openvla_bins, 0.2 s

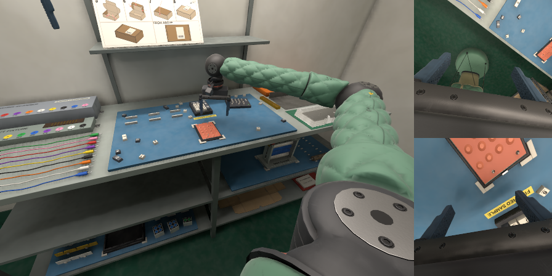R 35 -123 823, 0 80 60, -99 -6 8, 110. L -351 -207 314, 0 80 60, 77 -38 51, 110. Base. Camera 460, 0 -80 -60

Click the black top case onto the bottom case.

150 109 149 129 172 162 255 128 128 128 128 128 128 255 128 128 128
